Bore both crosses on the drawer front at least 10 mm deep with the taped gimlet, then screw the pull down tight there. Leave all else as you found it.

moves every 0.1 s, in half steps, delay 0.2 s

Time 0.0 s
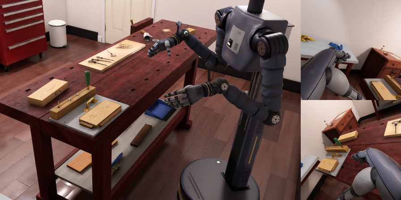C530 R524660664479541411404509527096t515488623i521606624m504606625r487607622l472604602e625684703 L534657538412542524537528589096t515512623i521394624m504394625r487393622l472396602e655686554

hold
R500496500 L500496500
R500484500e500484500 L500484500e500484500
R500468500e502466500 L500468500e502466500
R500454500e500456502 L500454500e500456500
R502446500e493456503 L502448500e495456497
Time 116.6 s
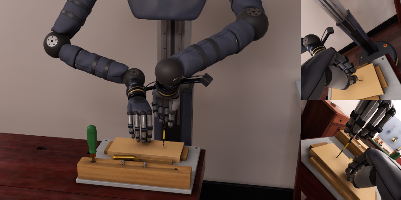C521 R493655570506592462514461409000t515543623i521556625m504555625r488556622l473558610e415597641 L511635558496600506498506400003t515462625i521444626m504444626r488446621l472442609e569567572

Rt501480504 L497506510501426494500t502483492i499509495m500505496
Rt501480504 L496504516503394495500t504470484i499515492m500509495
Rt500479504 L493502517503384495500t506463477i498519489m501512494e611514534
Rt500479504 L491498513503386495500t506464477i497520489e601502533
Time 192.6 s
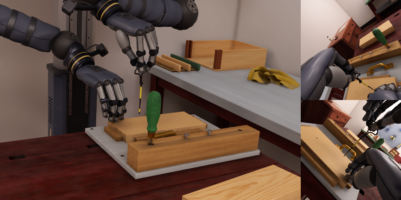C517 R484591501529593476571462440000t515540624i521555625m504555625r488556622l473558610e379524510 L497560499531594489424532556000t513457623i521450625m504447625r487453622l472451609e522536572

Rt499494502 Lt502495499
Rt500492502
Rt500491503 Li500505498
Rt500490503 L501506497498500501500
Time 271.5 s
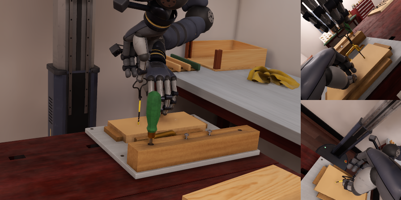C517 R494565497500600502444498583028t515525624i521568626m504569625r487569622l472571609e437502492 L506591514507592462484538591001t515461624i521444625m504444625r487444621l472442609e541545623

R497518499t500503500i500494500m500495500r500494500l500495500
Ri500494499m500495500r500494500l500495500
R502502499500502500500t500504500i500494500m500495500r500494500l500495500
R502500499500504500500t500504500i500495500m500495500r500494500l501494500
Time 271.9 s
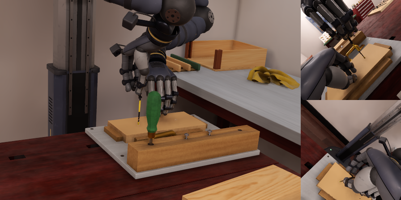C517 R493572496500600503438498578014t515531624i521560626m504561625r487561622l472564609e440503494 L506591514507592462484538591001t515461624i521444625m504444625r487444621l472442609e541545623

R500500500500506500500t500504500i500495500m500495500r501494500l501494500
R500502500500506500500t500504500i500495500m500495500r501495500l500494500
R500506500500512500500t500504500m500500499l500496500
R498506505500546500500t500504500m500501499
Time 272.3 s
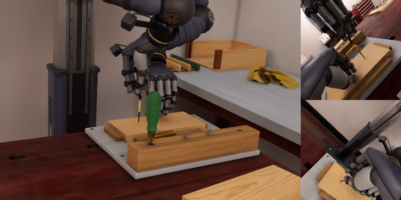C517 R494572496500600503440498580003t515536624i521553626m504555626r487554622l473557609e440503494 L506591514506592462484538591001t515461624i521444625m504444625r487444621l472442609e541545623

R495506510501584502500t500504500 Lt499515503
R494504513499602503500t500504499i500497499m500498500r500499500l500497500e407522485
R497502516499604503500t502520491i499488495m500494498r500496500l500496500e398518488
R500500519501606502500t505536481i498480490m501489495r500495497e395516493
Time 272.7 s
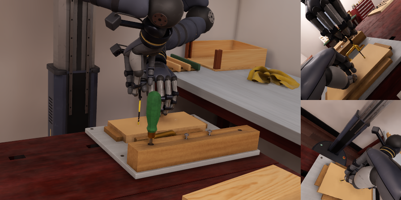C517 R493573497500600502469498595000t515538625i521551626m504555625r488551622l472553609e432506493 L506591514506592462484538591002t515461624i521444625m504444625r487444621l472442609e541545623

R507498519500606500500t507542474i497478488m501488493r501492496
R512498517500606500500t508539476
R516496515500604500500m500490495r501496498
R517494513499600498500
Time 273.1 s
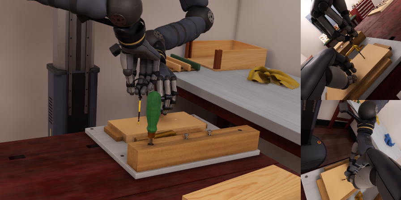C517 R492574501499600501545499589000t512543623i521547624m505552624r488547621l472549609e410510491 L506591514506592462485538591002t514461624i521444625m504444625r487444621l472442609e541545623

R519494510497594499500e448538534
R521494505498594501500t509535478e464574560
R522496501498596501500e483580566
R521496499497598499500e503572561 Lt501514502
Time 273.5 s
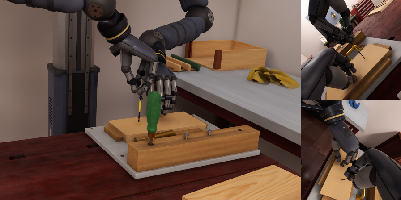C517 R495574504499600501593500536000t511545622i521545624m505552624r488547620l472549609e396514495 L506591514507592462485538591002t514461624i521444625m504444625r487444621l472442609e541545623

R521496494496602499500e525570563
R521496488496606501500
R518494485496608501500
R515494482496608501500
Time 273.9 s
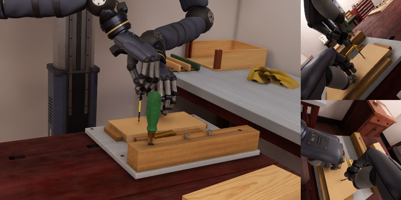C517 R498574504500600501594500465000t511545622i521544623m505552625r488547620l472549609e395530509 L506591514507592462484538591002t515461624i521444625m504444625r487444621l472442609e541545623

R511496479496608501500e594540560
R507494483499584503500t505519491i499491495m500494497r500498499e577516530
R500494489499538503500t500501500i500499500m500499500r500500501 Lt499514504
R497492492497504503500t500499500i501501500m500502500r500501500l500502500
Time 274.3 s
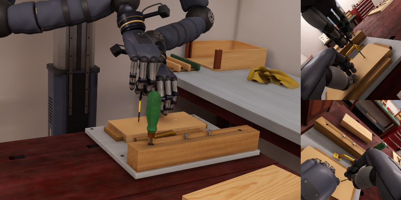C517 R502574502501600501542500409000t511545622i521544623m505552625r488547620l472549609e411542524 L506591514507592462484538591001t516461623i521444625m504444625r487444621l472442609e541545623

R496488495499490503500t501499500i501503500m500503500r500502499l500503500
R497476497499490503500t501502499i500501500m500501500r500500499l500501500
R499460498499494503500t501501499i500502500m500501499r501500499l500502500
R502448499t503492500i501515501m500509500r500510499l500514500
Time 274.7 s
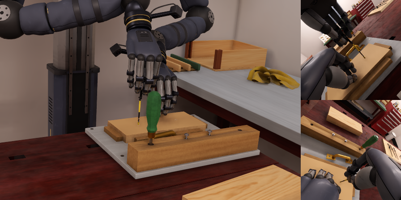C517 R502573501501600500530500405000t510541623i521545623m505555625r487551622l472551609e414542524 L506591514506592462484538591001t515461624i521444625m504444625r487444621l472442609e541545623

R501446502t505484500i501522501m500515500r500516498l499518500
R498460501t505483501i500521501r500516498l500514500
Rt502492500i499511500r501510500l500509500
Rt501499500i499503500r501502500l501505500 Lt499515502
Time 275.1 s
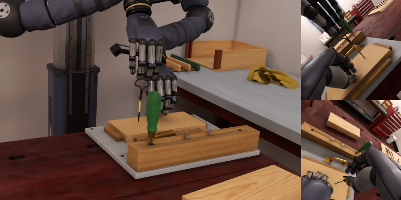C517 R501563501501600499532499405014t512532623i522559625m505563625r487562621l472562610e416540522 L506591514506592462484538591001t515461624i521444625m504444625r487444621l472442609e541545623

R501502497
Rt500501501
R483500489500492500500i500501500r500496500l500498500 L512498509502502499500t499520503i500496501m500496500r500496500l500496500
R450498473500476500500t501512498i500495499m500498499e426486472 L528470518504504501500t499520503
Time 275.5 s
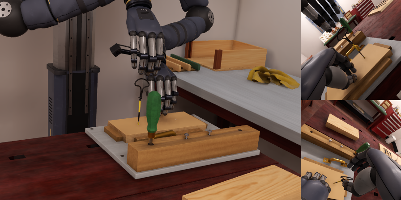C517 R501560501500600500532500405032t515523624i521570625m505570625r488571621l472571609e417540521 L506591514506592462484538591001t515461624i521444625m504444625r487444621l472442609e541545623

R424498461499464498500t500503500i500498500m499497500r500498500l500497500e385472465 L539442520508518499500t498523501i500492500m500491500r500491500l500492500
R412500457497458497500t500504500i500492500m499496500r500496500l500495500 L542422517516540496500t499505499
R413504459494456496500t500501501i500498501m500497501l500495500 L542416517522556496500t501489499i500499500m500499500r500499500l500499500
R432520478488462490500i500496500m500496500r500496500l500494500 L537424514524560496500t501492499i500494500m500495500r500495500l500495500
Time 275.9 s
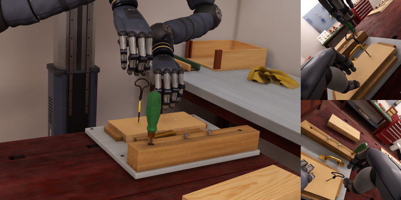C517 R492560496500600499546499411022t515530623i521567625m504568624r488568621l472570610e403537516 L511585517504593465490536593026t514480626i521440626m504440625r487439621l472437609e550541625

R456540503478472480500t500503500i500496500m500496500r500496500l500494500 L529436509522558496500l500495500
R469554520473478473500t500504500i500495500m500495500r500496500l500494500 L524444506518556498500
R479558529473482473500t500504500i500496500m500496500r500496500l500495500 L518448502516556496500t500501499m500498500
R497562539480488480500t500504500i500495500m500495500r500496500 L505462490512562493500
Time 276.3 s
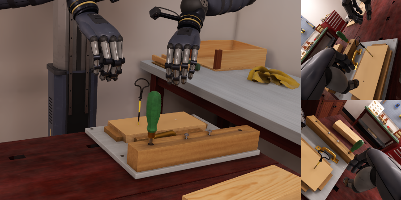C517 R478564491509599490568486428017t515531624i521563625m504564625r488563621l472563610e376529518 L518569520497598480530520593026t515475625i521433625m504433625r487433621l472431609e576517616

R516566543488492485500t499504500i500495500m500495500r500496500 L496474478508568493500
R528566537492496490500t500503499i500499500m500499500 L492480471506572494500
R530560523496498495500t501515495i500493497m500496498 L488480468506578494500
R529550511t500503499i500498499m500499500 L482480468505584492500
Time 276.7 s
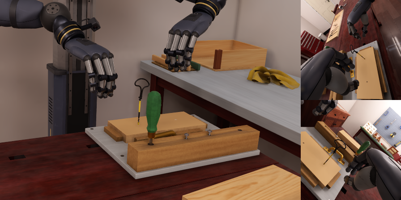C517 R477577498526594477571466439006t515536624i521557625m504558625r488558621l472558610e367532532 L519561519495599491569510572029t515475624i521431625m504431625r487431621l472429609e584498603

R518542504499500498500t501512496i500492498m500496499e524520513 L475480466505592492500
R509534501t502515493i499490496m500496498 L468486465505598492500
R502526499t503523488i499486494m501494497 L460496461502602495500
R499520498t500493503i500502501m500502502 L453510464501602497500e399498379
